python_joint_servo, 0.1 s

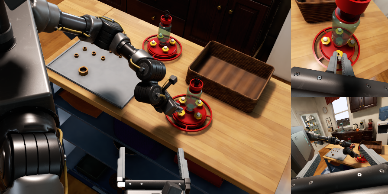R joints -18 56 62 142 -49 47 -85, 301 -305 1376, 30 95 -7, 95 -30 -1, 110. L joints 55 17 -79 92 -61 -76 -36, 598 98 970, 70 10 -71, 14 -99 0, 13. Torso joints 911. Camera 117 -651 1985, 28 61 -74, 94 -33 7
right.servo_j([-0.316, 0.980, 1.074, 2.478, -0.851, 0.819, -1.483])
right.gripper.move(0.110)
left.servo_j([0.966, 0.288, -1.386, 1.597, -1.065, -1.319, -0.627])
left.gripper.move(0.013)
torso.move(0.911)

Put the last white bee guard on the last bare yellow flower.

right.servo_j([-0.315, 0.981, 1.073, 2.477, -0.851, 0.819, -1.484])
left.servo_j([1.019, 0.292, -1.477, 1.548, -0.949, -1.251, -0.668])
left.gripper.move(0.000)
